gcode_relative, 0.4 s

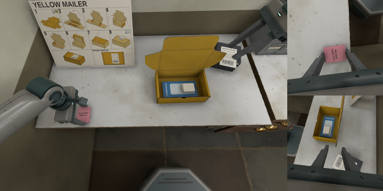R 748 -140 197, -6 47 -88, 100 2 -5, 47. L 552 497 12, 0 0 -100, -100 -3 0, 74. Base. Camera 383 211 636, 38 1 -92, -1 -100 -1

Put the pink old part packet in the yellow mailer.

T1 G91 G1 X0.0 Y0.4 Z0.0
T2 G91 G1 X20.2 Y-55.2 Z62.6 A0.0 B0.0 C0.0 S64.0
